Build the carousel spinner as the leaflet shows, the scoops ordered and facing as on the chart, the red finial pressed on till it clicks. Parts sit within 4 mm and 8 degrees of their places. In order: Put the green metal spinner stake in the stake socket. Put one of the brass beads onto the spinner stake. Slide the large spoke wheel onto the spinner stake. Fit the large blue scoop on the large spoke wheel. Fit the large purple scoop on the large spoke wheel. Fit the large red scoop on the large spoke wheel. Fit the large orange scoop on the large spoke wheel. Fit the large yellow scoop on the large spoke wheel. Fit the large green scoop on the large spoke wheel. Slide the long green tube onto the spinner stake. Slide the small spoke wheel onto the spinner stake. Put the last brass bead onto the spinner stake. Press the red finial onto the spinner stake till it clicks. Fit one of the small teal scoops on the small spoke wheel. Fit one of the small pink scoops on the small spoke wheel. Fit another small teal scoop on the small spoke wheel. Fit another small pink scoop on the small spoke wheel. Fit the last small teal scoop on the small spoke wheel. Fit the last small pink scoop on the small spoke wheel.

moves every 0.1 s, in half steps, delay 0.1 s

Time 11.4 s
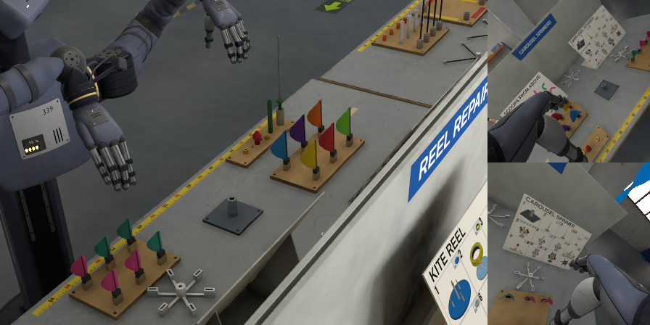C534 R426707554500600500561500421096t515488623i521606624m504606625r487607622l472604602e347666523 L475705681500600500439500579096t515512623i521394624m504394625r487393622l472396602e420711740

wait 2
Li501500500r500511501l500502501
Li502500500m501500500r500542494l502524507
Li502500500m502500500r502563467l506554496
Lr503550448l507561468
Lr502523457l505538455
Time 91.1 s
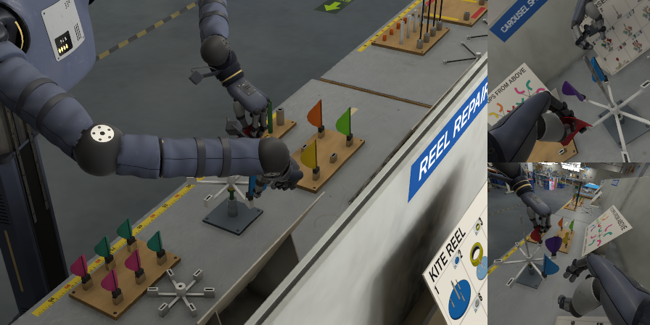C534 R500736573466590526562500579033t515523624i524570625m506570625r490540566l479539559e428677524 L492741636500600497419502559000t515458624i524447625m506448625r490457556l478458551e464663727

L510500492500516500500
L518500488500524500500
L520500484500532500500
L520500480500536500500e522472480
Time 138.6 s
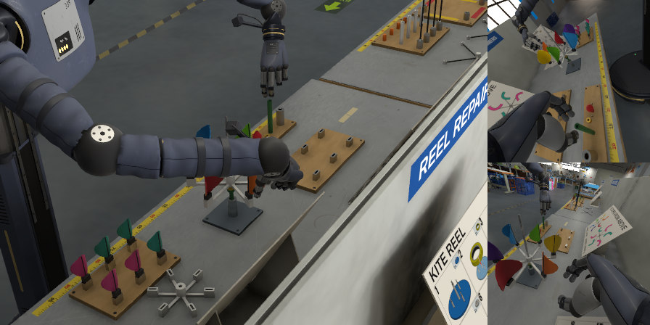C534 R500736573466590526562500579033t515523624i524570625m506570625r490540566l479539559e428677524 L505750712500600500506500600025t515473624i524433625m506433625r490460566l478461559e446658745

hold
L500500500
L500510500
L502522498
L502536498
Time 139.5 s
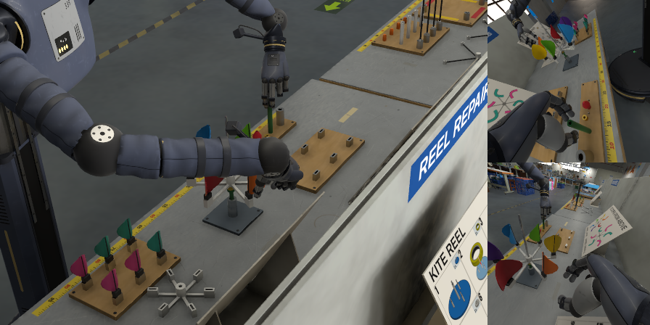C534 R500736573466590526562500579033t515523624i524570625m506570625r490540566l479539559e428677524 L505759712500600500506500600025t515473624i524433625m506433625r490460566l478461559e449663741

hold
hold
Lt500495500i500503500m500504500
Li500504500m500505500
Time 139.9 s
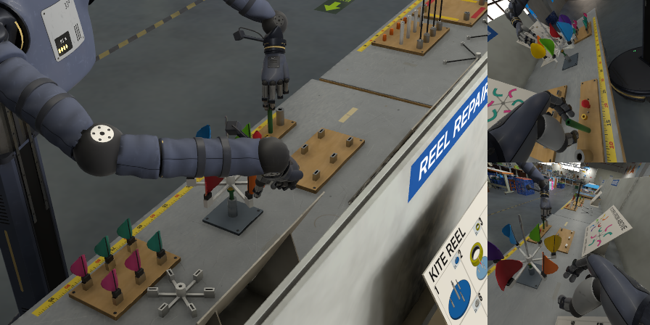C534 R500736573466590526562500579033t515523624i524570625m506570625r490540566l479539559e428677524 L505760712500600500506500600025t515473624i524433625m506434625r490460566l478461559e450664741

Lt500495500i500504500m500505500
Lt500496500i500504500m500505500
Lt500496500i500504500m500505500
Lt500496500i500504500m500505500
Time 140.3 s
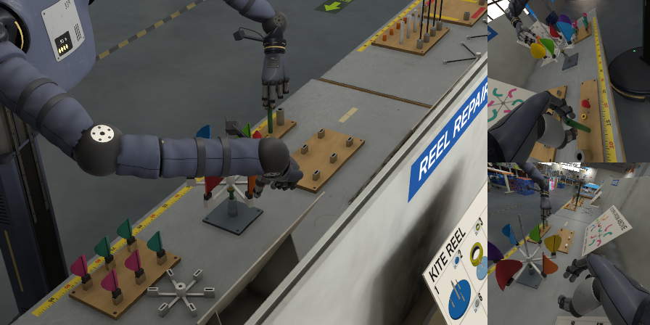C534 R500736573466590526562500579033t515523624i524570625m506570625r490540566l479539559e428677524 L505760712500600500506500600013t515467624i524438625m506440625r490460566l478461559e450664741

Lt500496500i500504500m500505500
Lt500496500i500505500m500505500
Lt500501500i500505500m500500499
Lt500495498i499501499m500502498
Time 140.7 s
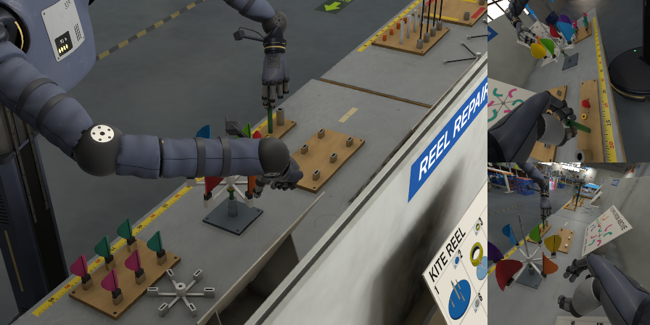C534 R500736573466590526562500579033t515523624i524570625m506570625r490540566l479539559e428677524 L505760712500600500506500600006t515465625i524442626m506445626r490460566l478461559e450664741

Lt501490497i499502499m500504498r500500497l501500498
Lt501491497i499500499m500503499
Lt501494498i499502499r500500497l501500497
Lr500500497
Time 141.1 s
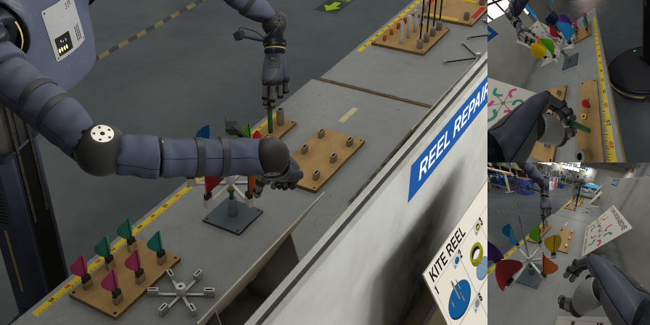C534 R500736573466590526562500579033t515523624i524570625m506570625r490540566l479539559e428677524 L505760712500600500506500600005t516463624i524441626m506444625r490460563l479461557e450664741

Lt500495499r500500497l500500498
hold
Lt499495499r500499498l500499498
hold
L500490498
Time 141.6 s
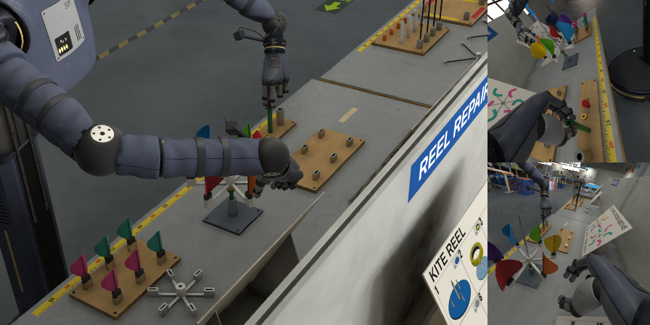C534 R500736573466590526562500579033t515523624i524570625m506570625r490540566l479539559e428677524 L505760712500600500506500600006t516464624i524441625m506445625r490460560l479460555e450664741

L500478500
L500462500
L498448498
L498434496
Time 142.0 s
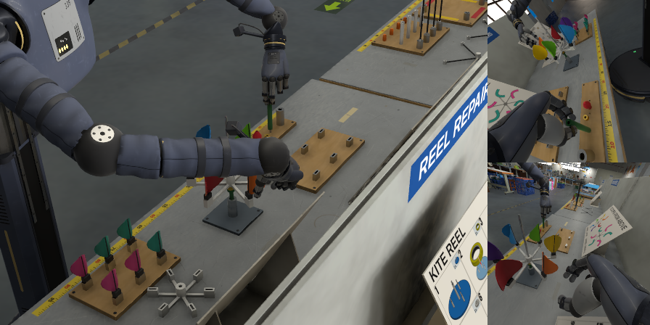C534 R500736573466590526562500579033t515523624i524570625m506570625r490540566l479539559e428677524 L505756712500600500506500600006t515464625i523441625m506444625r490459560l479459554e448662743

L496424490500498500500
L494418474500496500500
L490418460498494502500
L485424448498494502500
